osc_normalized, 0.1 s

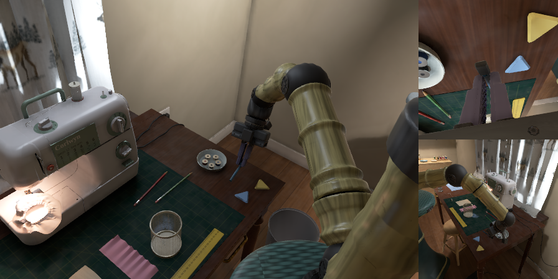R 596 40 70, -41 28 -87, -62 -79 3, 7. Camera -166 296 812, 76 -14 -64, -12 -99 7

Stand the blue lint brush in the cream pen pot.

[-0.081, 0.069, 0.065, -0.071, -0.057, -0.024, 0.88]
